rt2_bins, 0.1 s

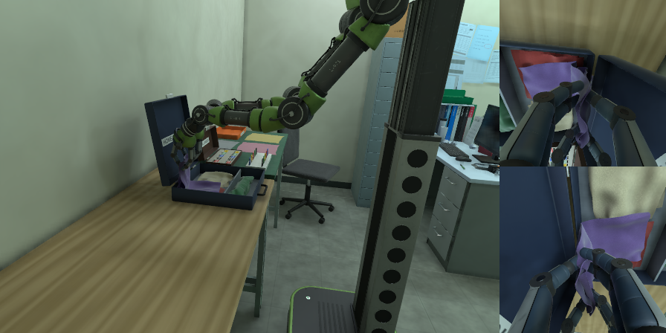R 728 -39 962, 14 13 -98, -99 -1 -14, 0, tips 0 -7 146, 12 4 146, -12 6 148. L 722 59 961, 14 -12 -98, 99 1 14, 0, tips 0 7 146, 12 -6 148, -12 -6 147. Base. Camera 279 1187 1356, 14 -94 -31, -99 -16 5

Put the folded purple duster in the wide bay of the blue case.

0 125 128 127 128 128 128 254 128 128 128 128 128 128 128 128 128 125 127 127 128 128 130 255 128 128 128 128 128 128 128 128 128 128 128 128
